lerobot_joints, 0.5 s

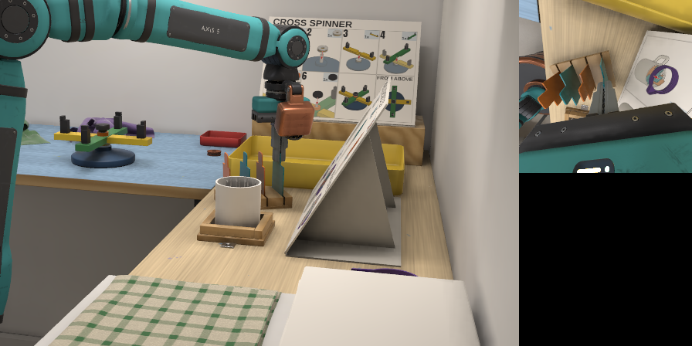R joints -31 4 96 0 80 109, 609 330 102, 0 0 -100, 98 20 0, 1. Camera 443 -1107 422, 9 97 -24, 100 -8 3
{"j1.pos": -31.0, "j2.pos": 4.3, "j3.pos": 95.7, "j4.pos": 0.0, "j5.pos": 80.0, "j6.pos": 109.3, "grip.pos": 1}

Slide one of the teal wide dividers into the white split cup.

{"j1.pos": -30.8, "j2.pos": 3.7, "j3.pos": 87.7, "j4.pos": 0.0, "j5.pos": 88.7, "j6.pos": 109.1, "grip.pos": 0}
